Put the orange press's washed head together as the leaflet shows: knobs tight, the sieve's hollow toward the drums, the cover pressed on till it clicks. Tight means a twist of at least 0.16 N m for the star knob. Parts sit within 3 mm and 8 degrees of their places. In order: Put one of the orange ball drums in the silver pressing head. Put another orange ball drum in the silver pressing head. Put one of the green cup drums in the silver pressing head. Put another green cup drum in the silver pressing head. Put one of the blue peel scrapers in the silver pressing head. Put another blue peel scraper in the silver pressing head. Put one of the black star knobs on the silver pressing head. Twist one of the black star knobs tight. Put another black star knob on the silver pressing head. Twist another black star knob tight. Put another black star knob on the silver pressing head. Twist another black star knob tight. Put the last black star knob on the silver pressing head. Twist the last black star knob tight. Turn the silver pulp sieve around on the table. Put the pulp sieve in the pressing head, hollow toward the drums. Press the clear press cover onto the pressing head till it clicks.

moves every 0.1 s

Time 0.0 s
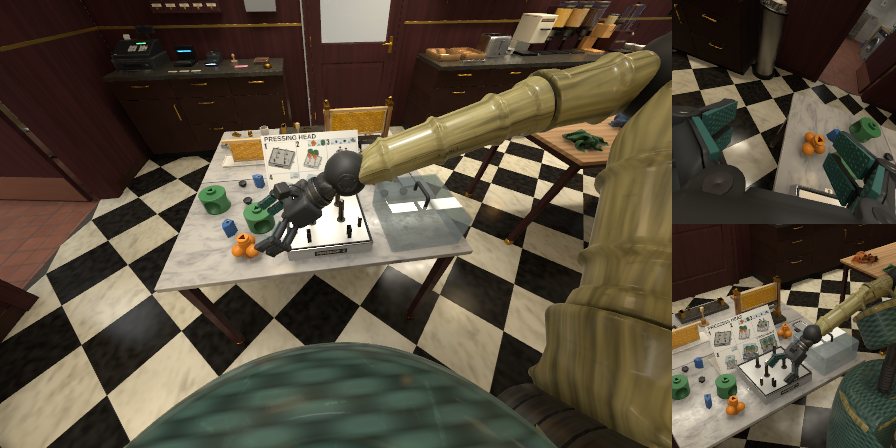C546 R458594338419559491484494599112e616519342

hold
R499501500
R498503501499500499500
R496507504498501496500e493504507
R493513507498502494500e487506511
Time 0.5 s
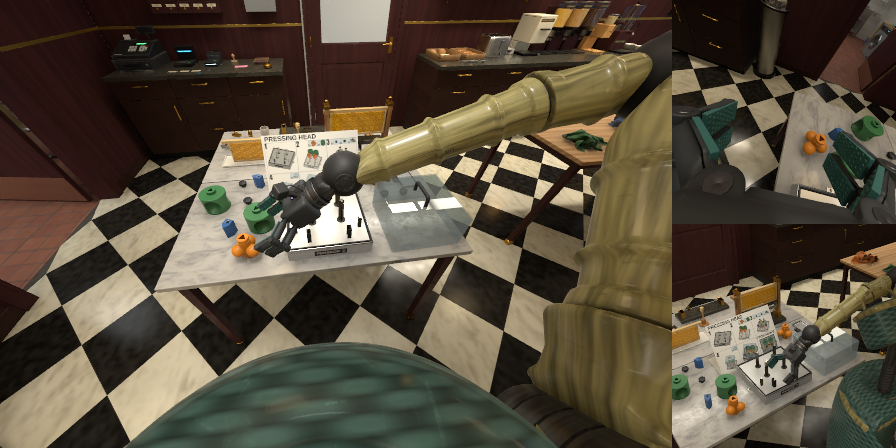C546 R457596339421561490485496599112e615520343

R490518509497503492500e482508514
R488522511496504491500e478512517
R486525514496506489500e474515520
R483528517496508488500e469517522
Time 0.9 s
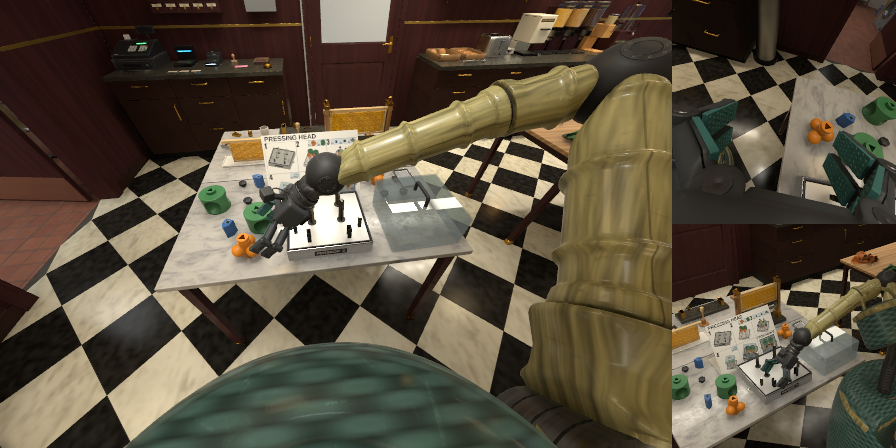C546 R452605344430570491491503600112e605526351

R481530520496510487500e466521523
R478531522497512487500e463526524
R477530523499514488500e461526522
R475530524500516489500e460529521
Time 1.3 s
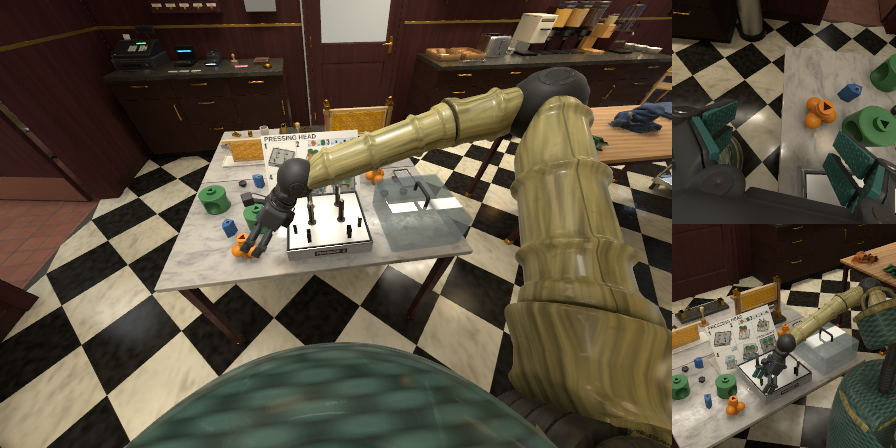C546 R443619354443582498509509599112e590537361

R474527524500518490500e460532519
R473525524501520492500e461535517
R474523523502520494500e462533513
R475520521503520495500e464534511
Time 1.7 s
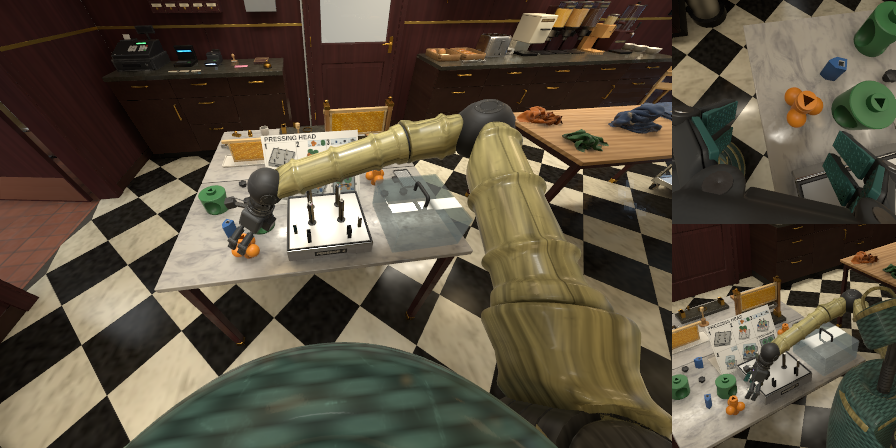C546 R432631365456589512538506592112e573552368

R476516519503520496500e467533509
R478513517503518498500e471527506
R482511513503516499500e476525504
R485508510503513500500e478520502
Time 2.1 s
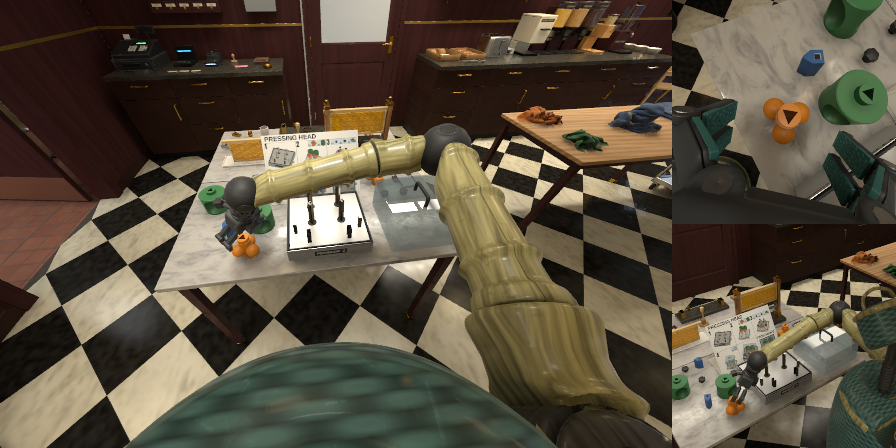C546 R422637372465590526562501579112e559566371

R488505508502510501500e484514501
R493504504501507500500e489511502
R497500502501504500500e495505500
hold
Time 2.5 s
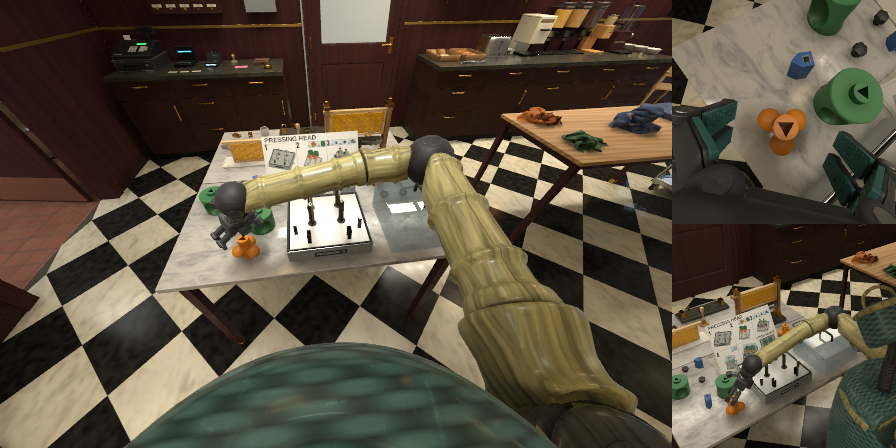C546 R419639375468590531570500571112e554570372

hold
R500498501
hold
R500502500500496500460
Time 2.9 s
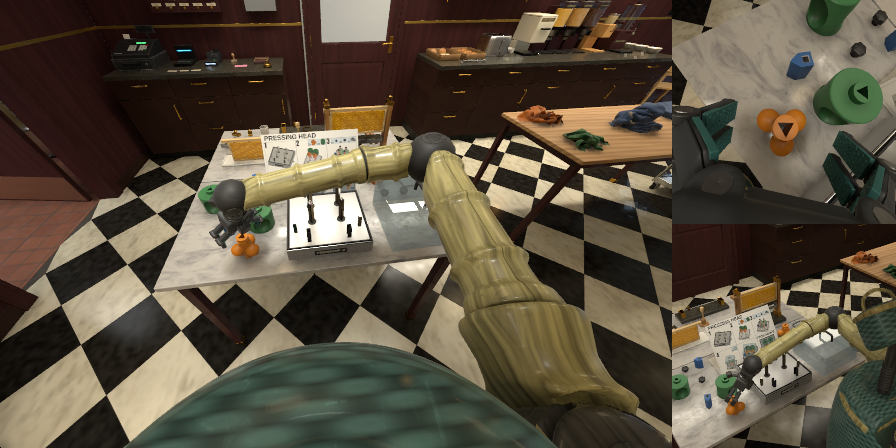C546 R419638375468589531570500571112e554569372

R501508502500488500460
R502514505500482500460
R500520506500482500477
R498521505500487501500
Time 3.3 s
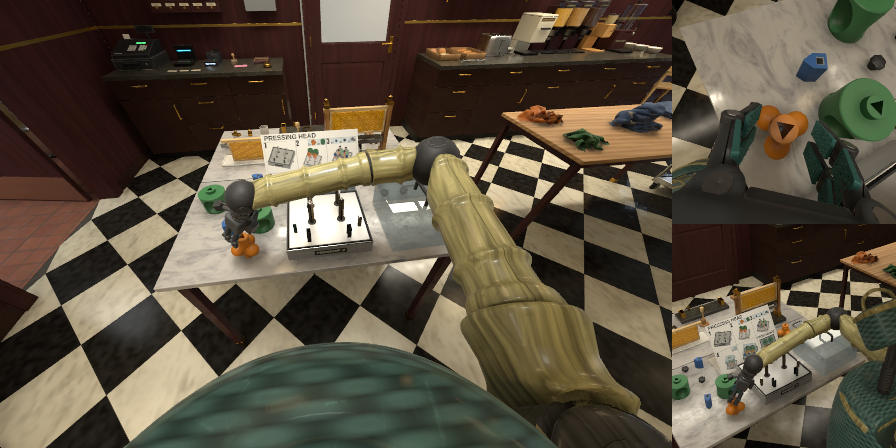C546 R419644376462590524553500585067e558572372

R497518503500493501500
R498512501500498500500
hold
hold
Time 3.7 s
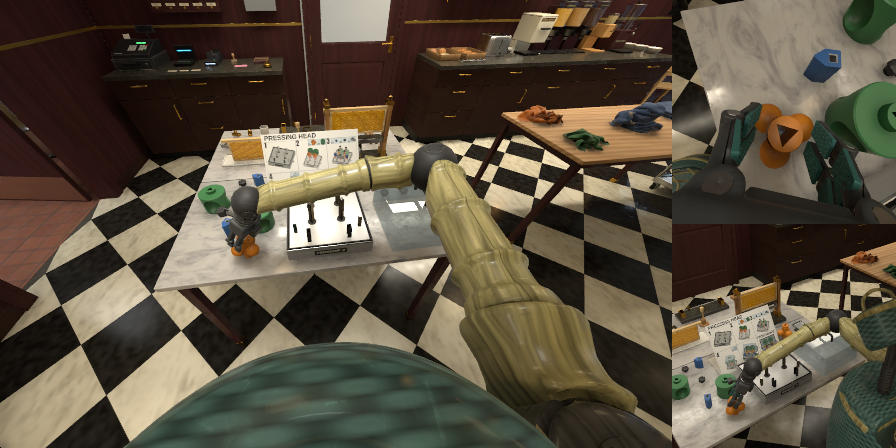C546 R418649377461589521548500588067e558576372

hold
R500500500500500500460
R499500500500500500460
R499500500500500500460
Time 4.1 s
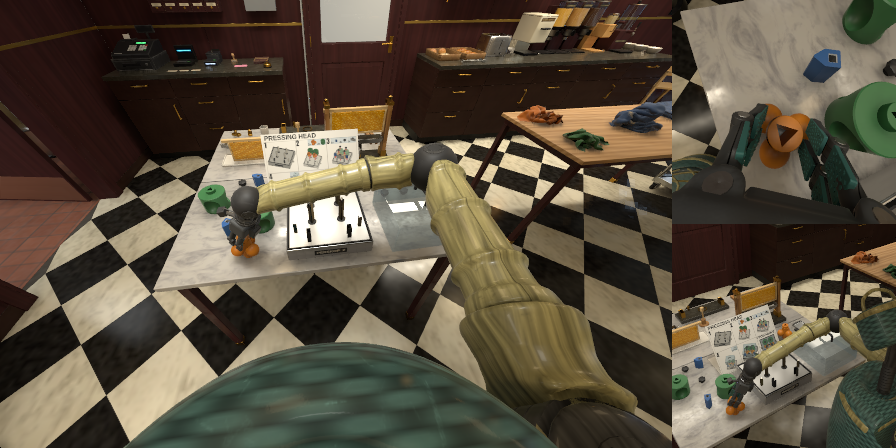C546 R418649377461589521548500588043e558576372

R500500500500500500490
R501494500500501500490
R502481501500503500490
R506465503500506499500
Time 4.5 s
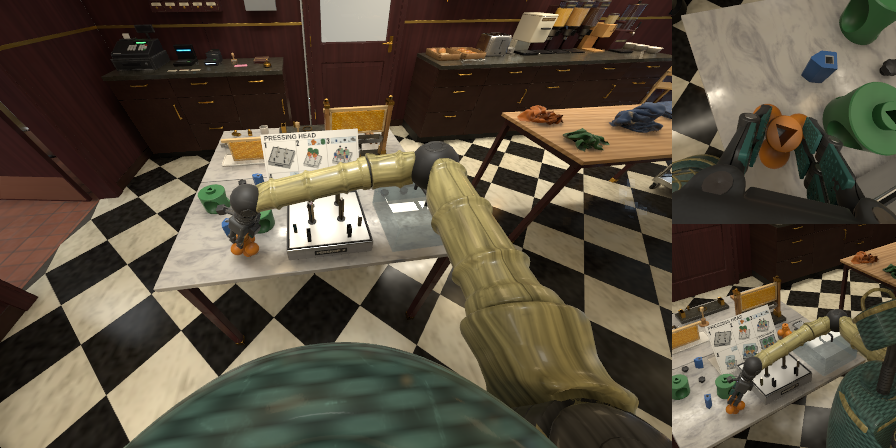C546 R418646377461589522549500587043e558573371

R515454506499511498500e511475499
R525451511498515498500
R534455515498517498500
R540460518499518498500
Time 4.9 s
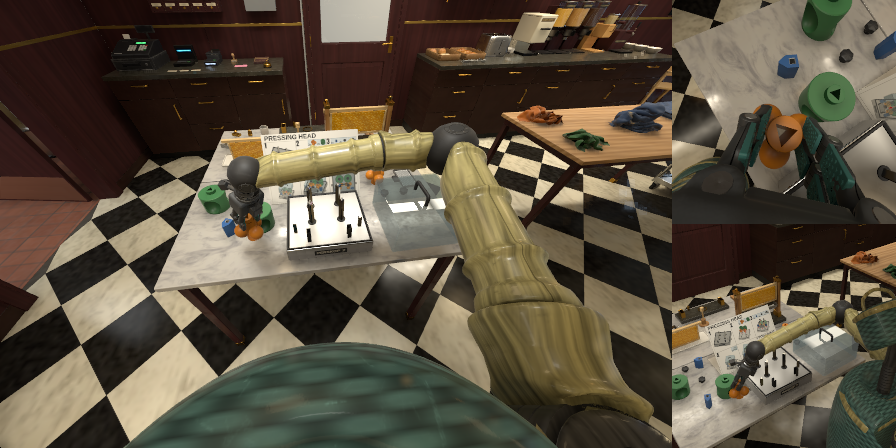C546 R429627382468591527566501575043e566561371

R543464519499519499500
R545468521500520499500e532480492
R547470522500520499500
R547471521501520499500
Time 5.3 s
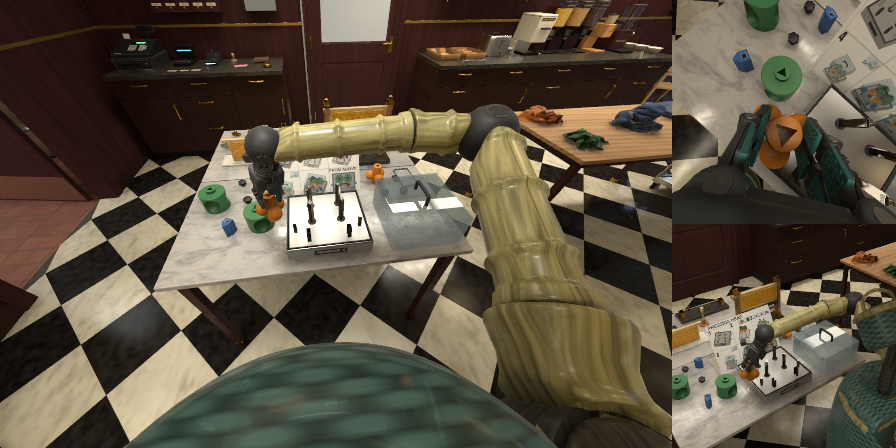C546 R449612391478591534585500552043e580552367

R547472521502519499500
R546476520502519500500e530487489
R543480519502518501500e527493490
R536488516502515500500
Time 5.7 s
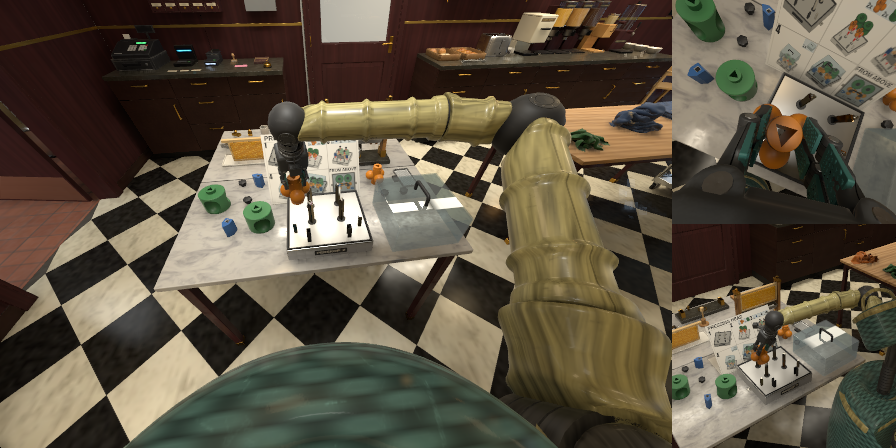C546 R469602400489590542596500526043e594546362

R525497512501511500500
R514503507501506500500
R506504503501503500500
hold
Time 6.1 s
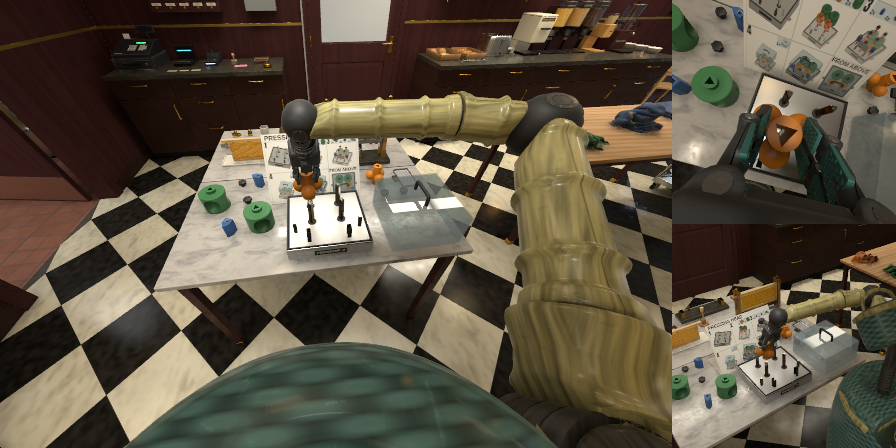C546 R476602403493590544599500516043e598545360

hold
hold
R500504500
R500509500
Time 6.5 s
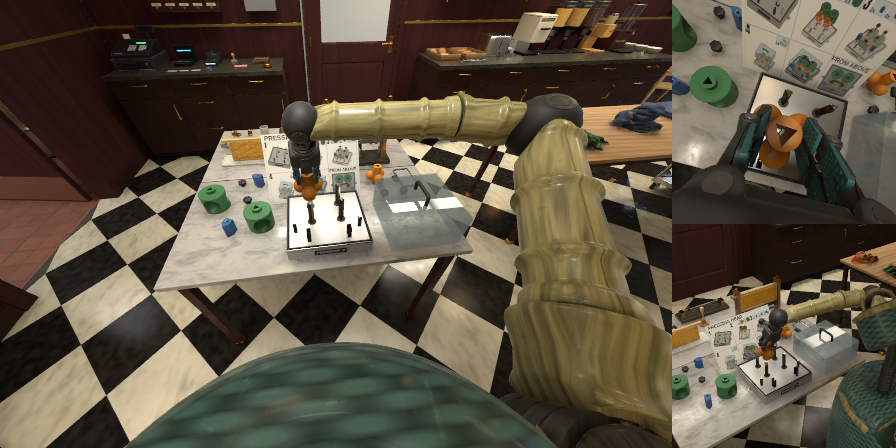C546 R476603404493590544599500515043e598546361

R499512500
R499511500500500501500
R500511499
R500511499
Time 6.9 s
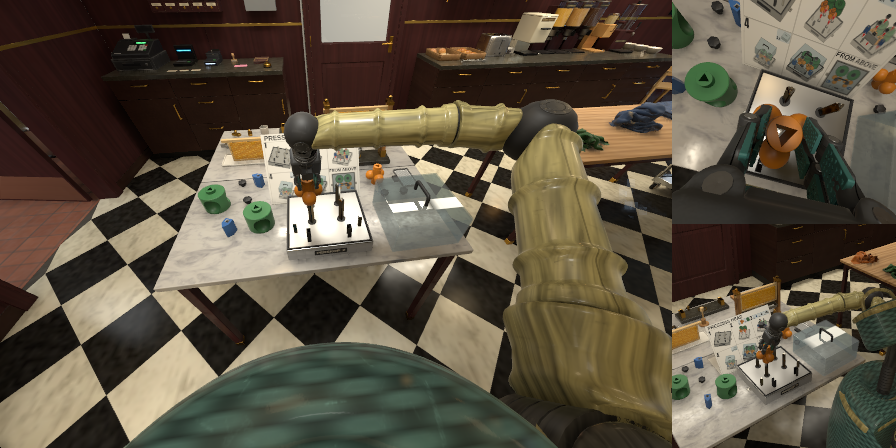C546 R476609404492589544599501515043e598548361

R500513499
R499515499
R500521500
R500526500e499517503
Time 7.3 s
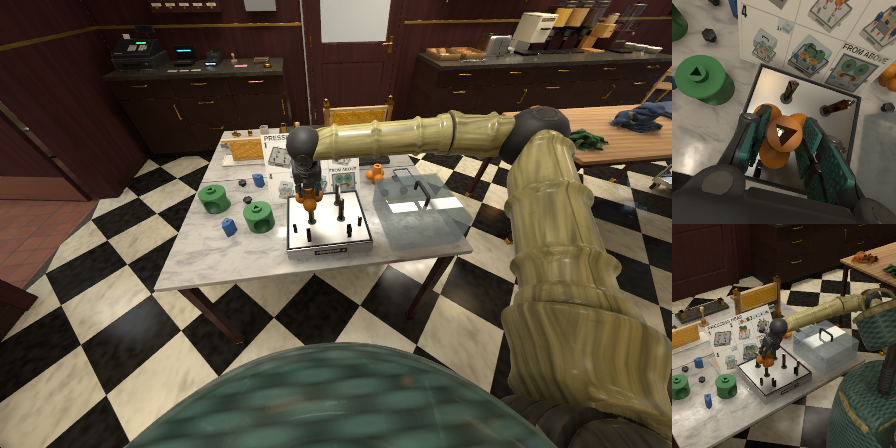C546 R476617404493590544599501515043e598552362

R500529500
R499529499
R499525499
R500521499
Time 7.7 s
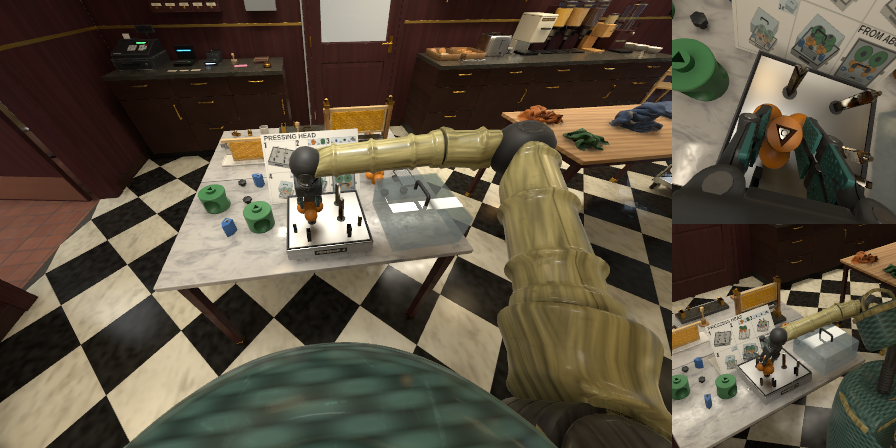C546 R476629404493589544599501515043e597559363

R500515499
R500511499
R499505499
hold
hold
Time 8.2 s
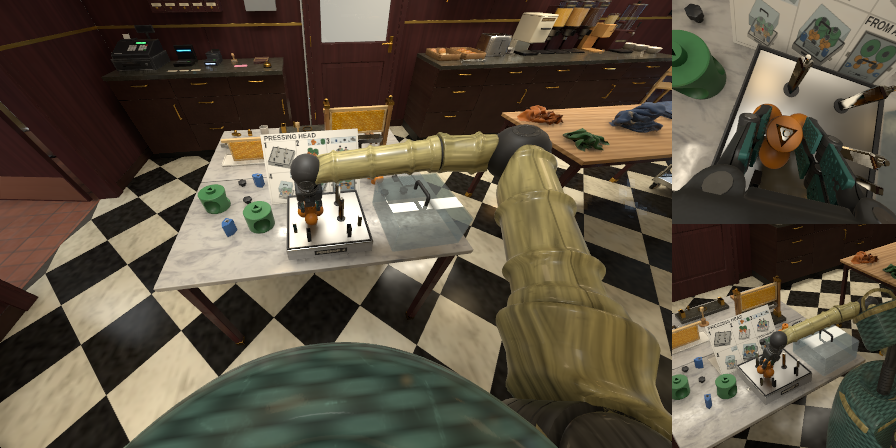C546 R476633404493589544599501515043e597561364

R500501500500500500519
hold
hold
hold
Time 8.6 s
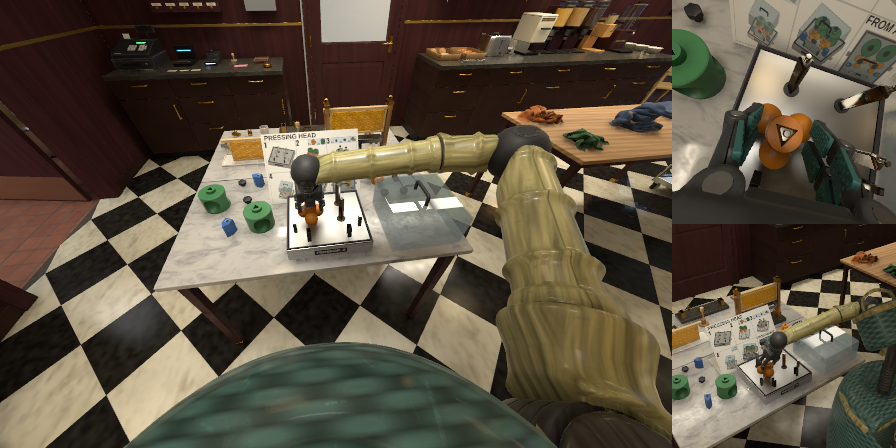C546 R476634404493589544599501515062e597561363

R500492498
R500478495
R506467501500500500527e509486495
R515464513500501500500e513486493
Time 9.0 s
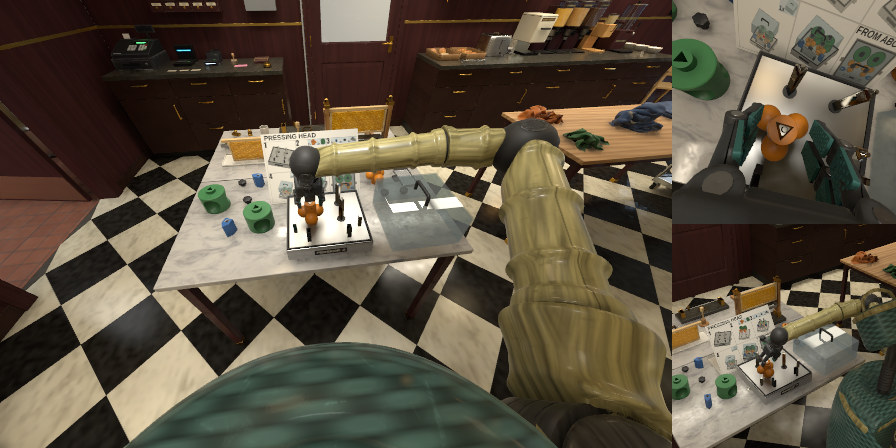C546 R477625403492589544599501515063e599557362

R525470527500502500500e518488491
R532482536501502500500e521494490
R535492540501502500500e522500490
R537497542501502500500e520504491
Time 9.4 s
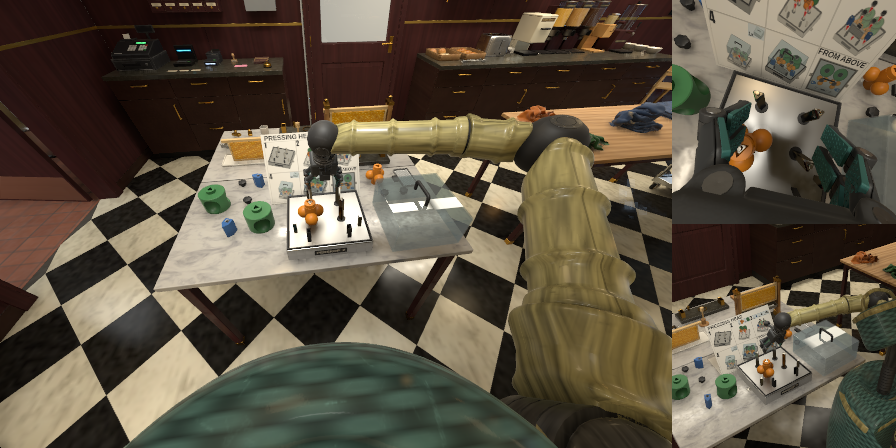C546 R490616418494589545599501512089e608554358

R537499542501502500500
R537500542501502500500
R536500541501502500500
R537501542501502500500
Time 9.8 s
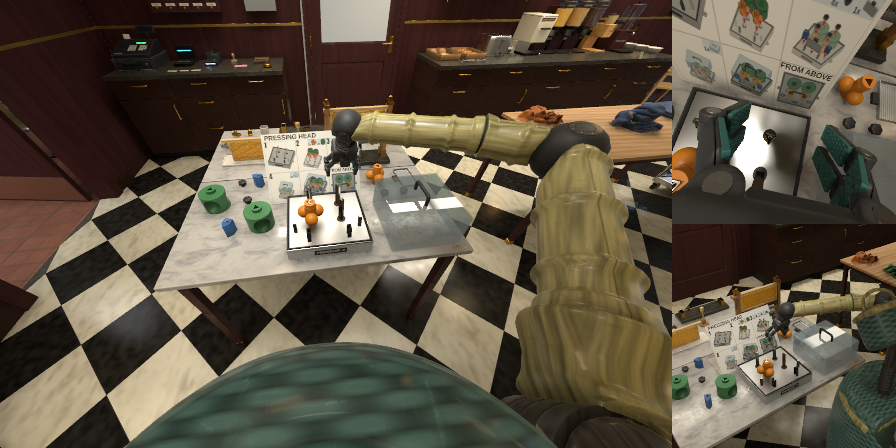C546 R507616436495589546600501509089e615556355

R537501542501502500500
R537501541501502499500e507507497
R536500541502502500500
R536501541502502500500
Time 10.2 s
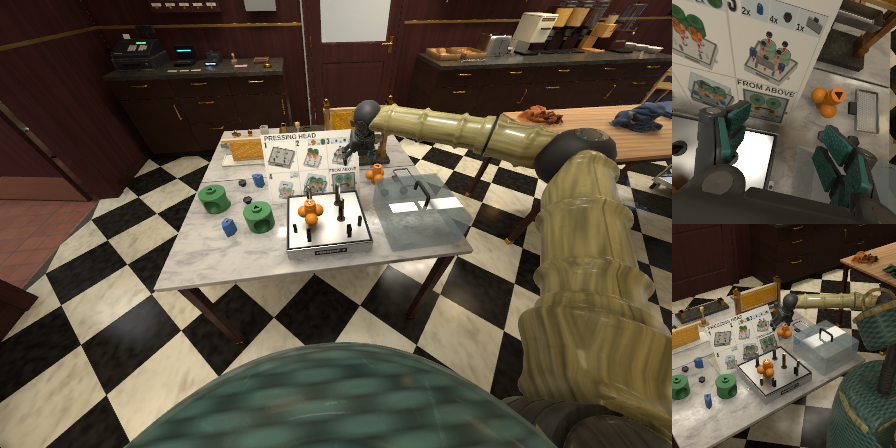C546 R524617455496588547600501507089e619559353

R536502541501502500500
R535505541501502500500
R533511538502502500500
R530518535502502500500
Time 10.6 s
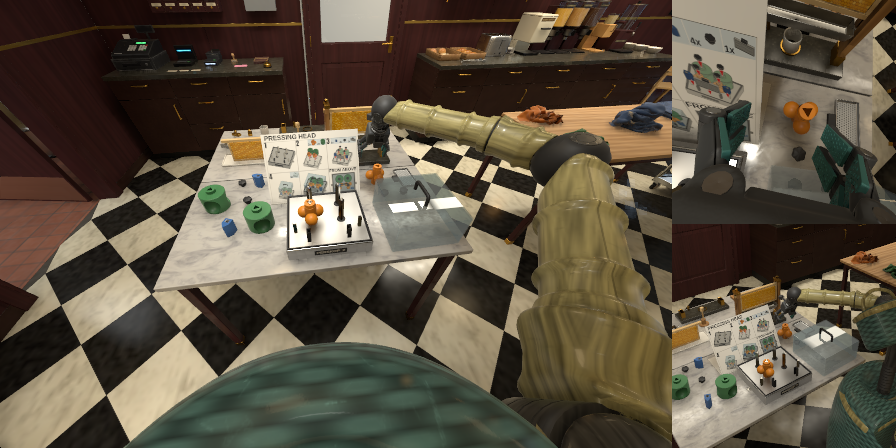C546 R540620473498588548600501504089e618561354

R525526529501502499500e494517504
R518533521e494519504
R511534514501501500500e496518503
R504527507e498513501
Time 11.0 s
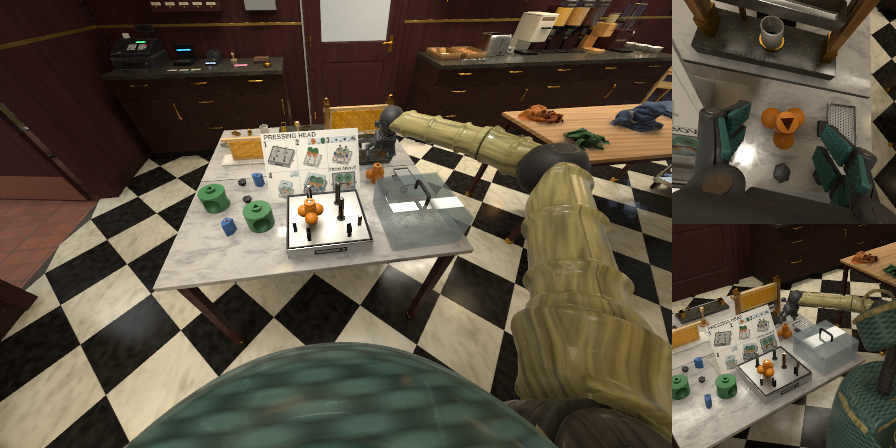C546 R549632483499588548600500502089e615568356

R500517501e499510501
R498508499e500505500
hold
hold
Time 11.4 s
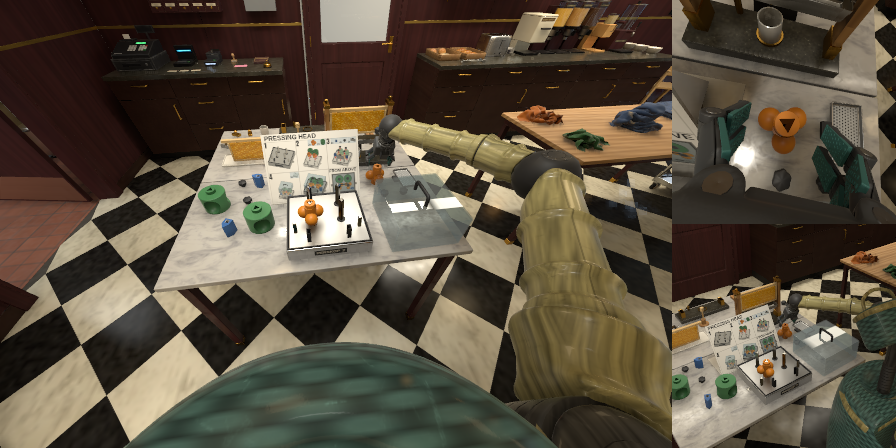C546 R549638483499587548600500502089e615571356

hold
hold
hold
R498499499
hold
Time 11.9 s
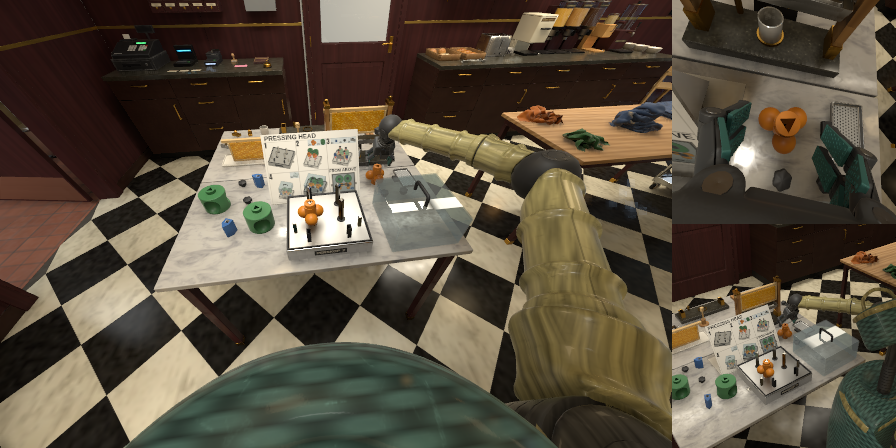C546 R549638483499587548600500502089e615571356

R499499500
hold
hold
R502506502500492500477
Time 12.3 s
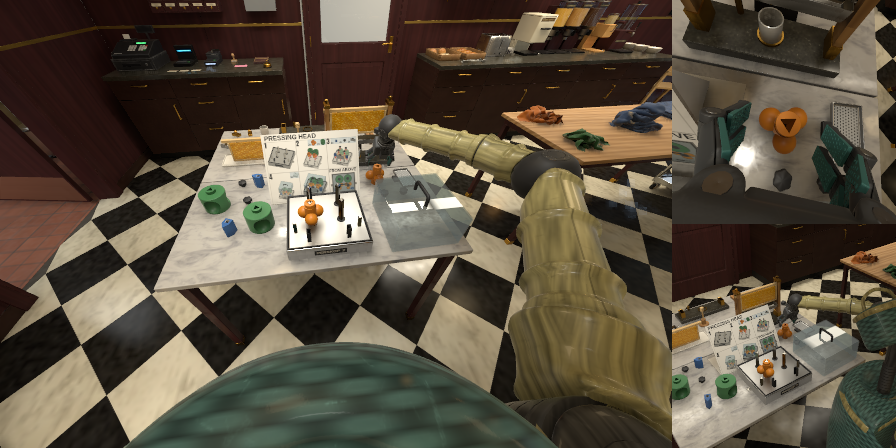C546 R549638483498587548600500504089e615571356

R505514506500485500500
R506521508500486500500
R504523509501489500500
R500519506501494500500
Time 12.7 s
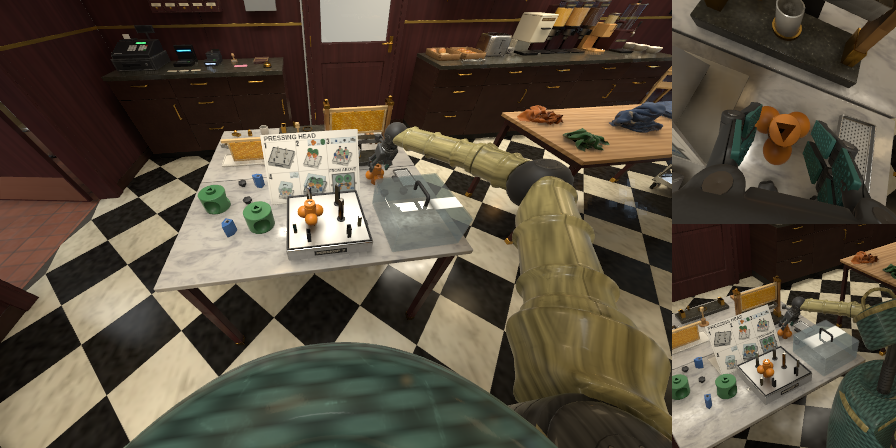C546 R551647487489587547597500523066e615577356

R499512504
R499506501
R499502500500500500500
hold
R500499500
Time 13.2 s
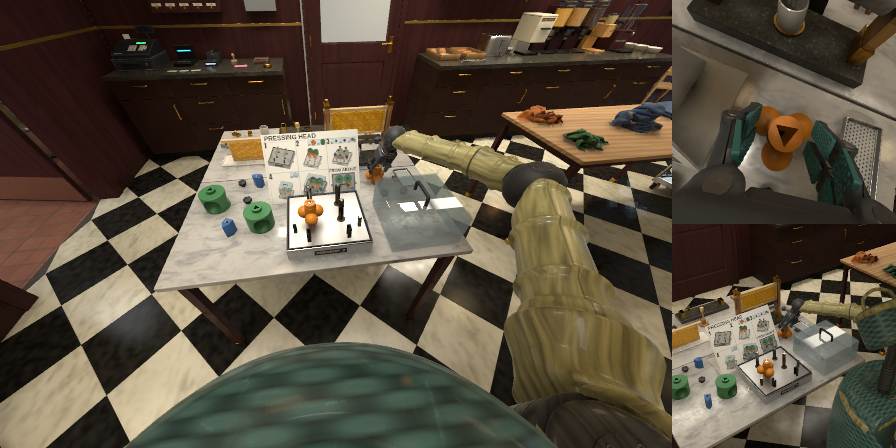C546 R551650488489587547597500523066e613579357

R500499500500500500460
R500499500500500500460
R499499500500500500460
R499499499500500500460
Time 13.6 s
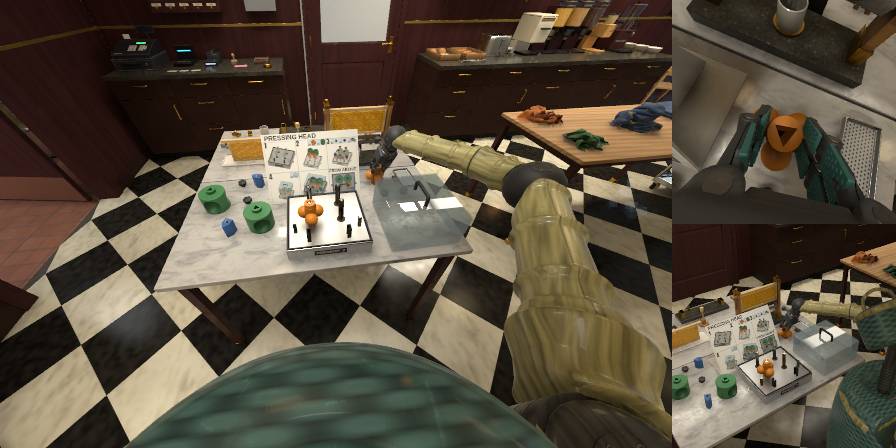C546 R551650488489587547597500523043e613579357

R499497499500500500490
R499486499500500500490
R499471498500500500490
R496457492500501500500
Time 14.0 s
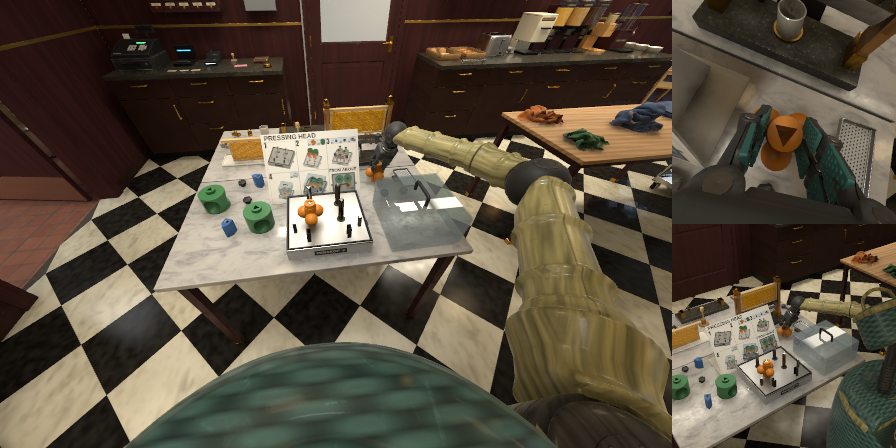C546 R551644487489587547597500523043e614576356

R492450485500502500500e511480494
R486451477500502500500e513478492
R483458470500502500500e514477491
R479465464500503500500e513479491
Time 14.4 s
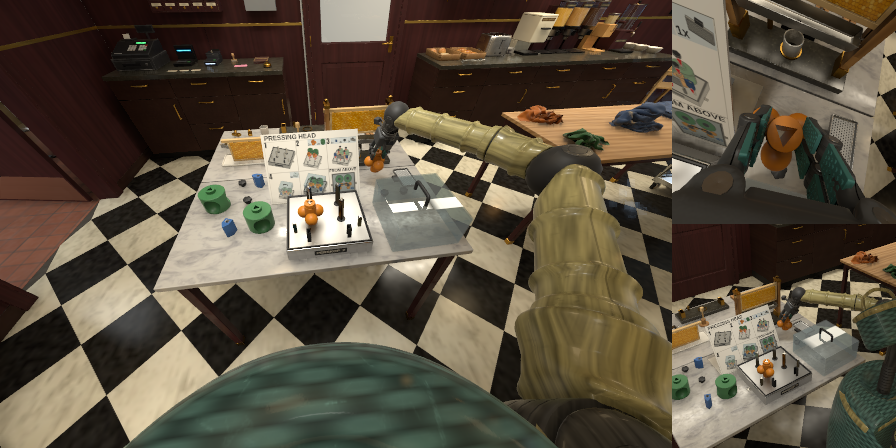C546 R545624478490587548598500520043e620566353

R477472459499503500500e512482491
R475479456499502500500e511487492
R474482455499502500500
R473485454499503500500
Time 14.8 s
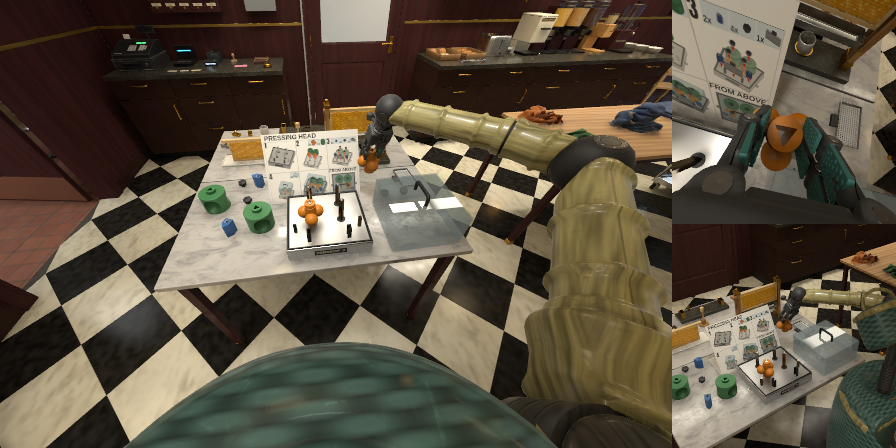C546 R535614460492587548599500516043e625559349

R472485453499503500500
R473486453500502499500
R474485454500502499500e502491497
R474486454499503500500
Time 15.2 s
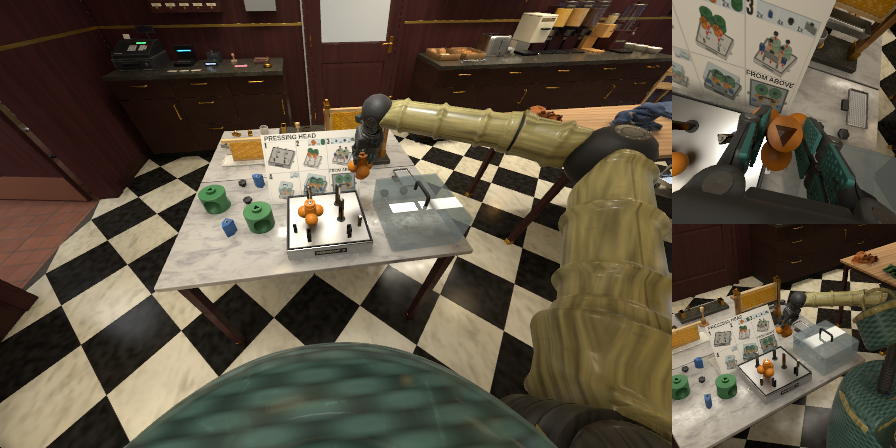C546 R523607439494587549599500512043e627554347

R473486454499503500500
R473487454499502500500
R474490455499502500500
R476493458500503500500e490494505
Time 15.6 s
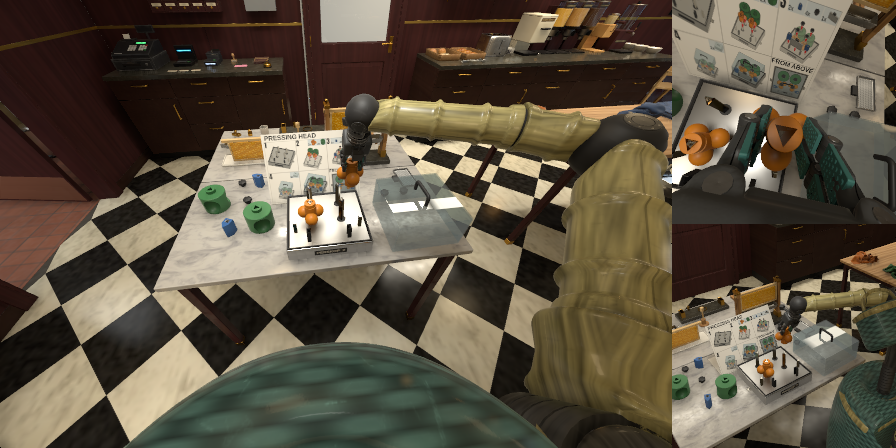C546 R512602420496587549600500508043e625549347

R478498463
R484504474499501500500
R491508484499501500500
R496507493
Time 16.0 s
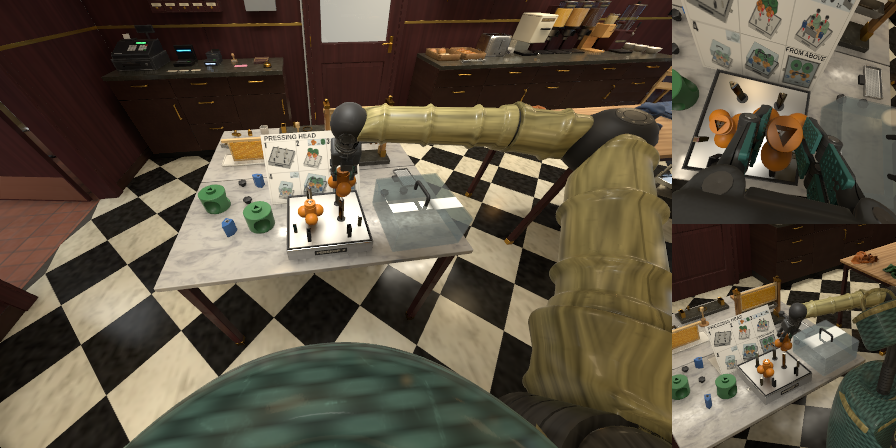C546 R505603408497587549600500506043e622548349

hold
hold
R499499499
R499500499
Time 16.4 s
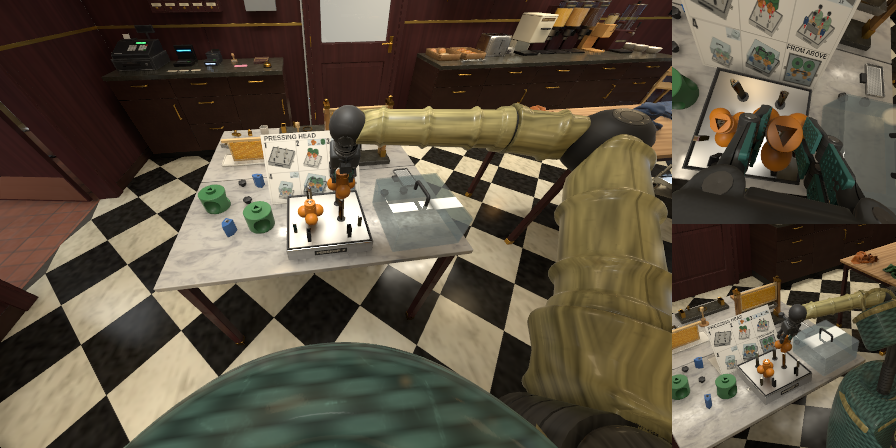C546 R505604407497587548600500505043e622548349

R499505500
R499509500
R500511500
R500511499
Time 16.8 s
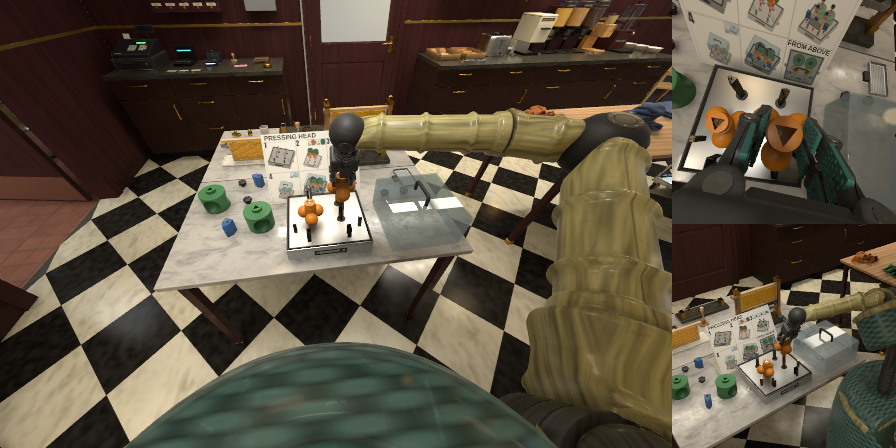C546 R505608407497588548600500505043e621550350

R499512499
R499514499
R500521499
R500527500
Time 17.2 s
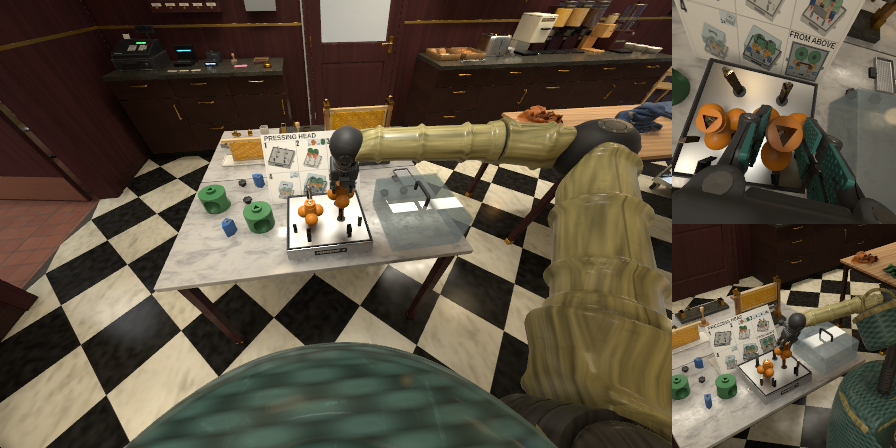C546 R505617407497587549600500505043e621553350

R499529500e498518504
R499529499
R499528499
R499524499
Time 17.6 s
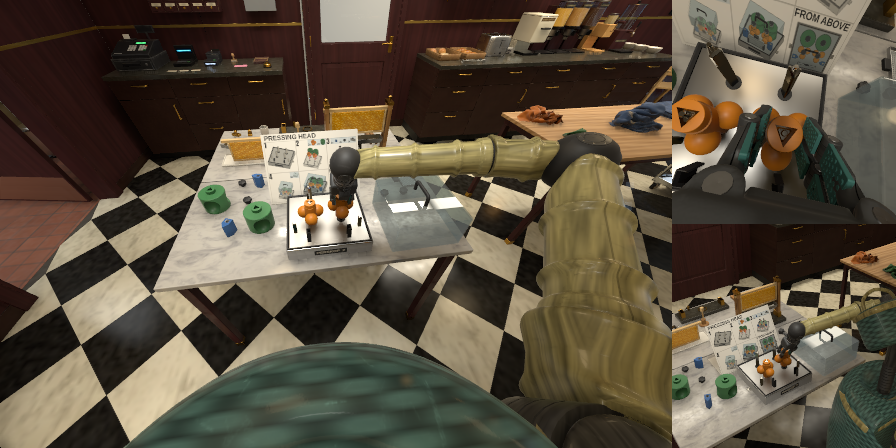C546 R504630407498587548600500505043e621560352

R499517499
R499511499
hold
R499501499
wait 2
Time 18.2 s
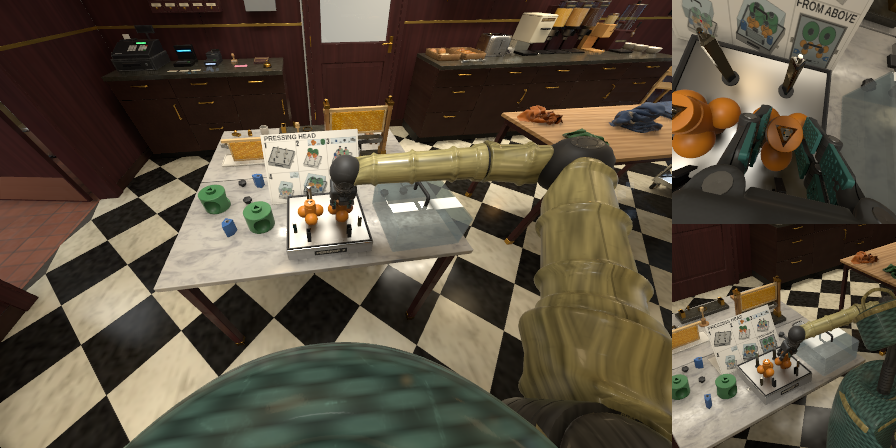C546 R504634407498587549600500505043e620562353

R499502500500500500519
hold
hold
hold
